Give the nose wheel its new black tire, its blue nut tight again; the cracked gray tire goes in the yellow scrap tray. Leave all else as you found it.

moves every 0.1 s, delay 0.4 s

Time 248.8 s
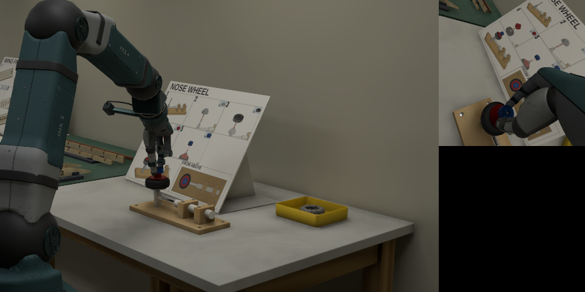C511 R467592661500600500532500595014t517526625i515565626m507544572e434511553

Rt488508500i511492500
Rt497509500i503491499
Rt507512499i496488497
Rt511514498i492486496
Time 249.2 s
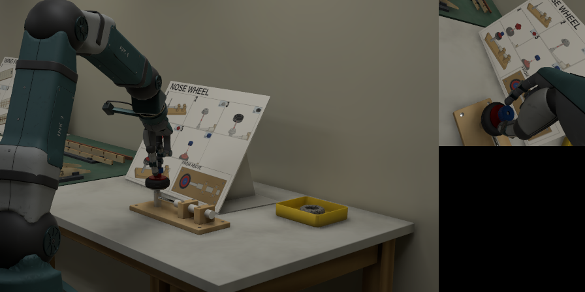C511 R467592661500600500532500595014t505526625i526566626m507544572e434511553

R500500500t513509499i494491497
hold
Rt513509498i495491496
Rt512511497i494491495
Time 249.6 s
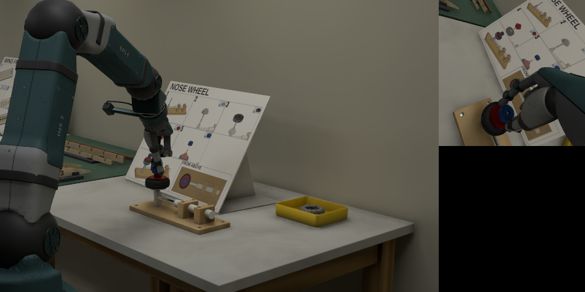C511 R467592661500600500532500595002t501534625i529556625m507544572e434511553

Rt513511496i494490495
Rt513512496i494490495
Rt512514496i494489496
Rt511515496
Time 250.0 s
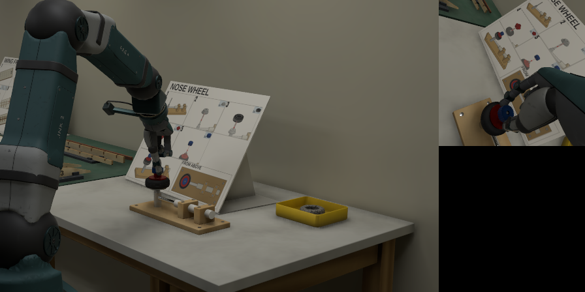C511 R467592661500600500532500595006t505531625i526558626m507544572e434511553

hold
Rt503499499i498502500
Rt502496499i498505500
Rt502495500i499505500
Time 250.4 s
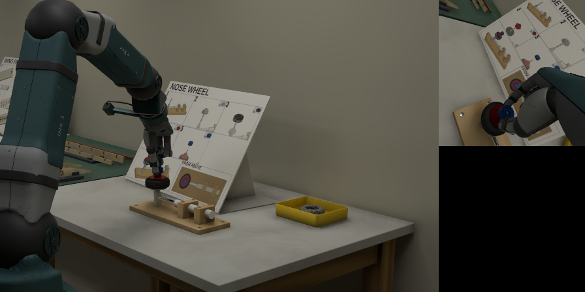C511 R467592661500600500532500595010t513528625i518562626m507544572e434511553

Rt497497500i503503500
Rt489500500i509500500
Rt484505500i514496500
Rt485507500i514493500
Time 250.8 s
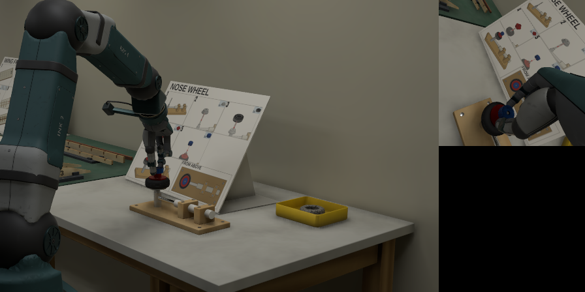C511 R467592661500600500532500595015t517525624i515566626m507544572e434511553

Rt494509500i507492500
Rt503511499i498489498
Rt510514498i493486496
Rt513510499i493489496
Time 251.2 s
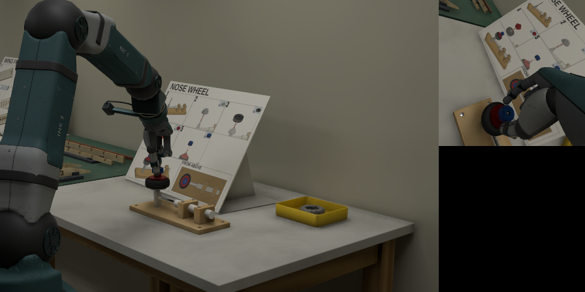C511 R467592661500600500532500595012t502527625i529564626m507544572e434511553

Ri494491497
Rt512509499
Rt512510498i494491496
Rt512511497i494490496
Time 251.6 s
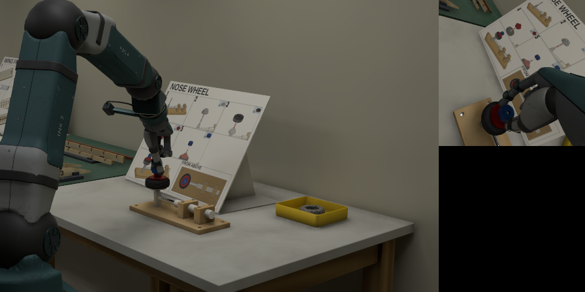C511 R467592661500600500532500595002t502533624i528556625m507544572e434511553

Rt513512496i494490495
Rt512513496i494489495
Rt511514495i495488495
R500500500t510515496i497487496
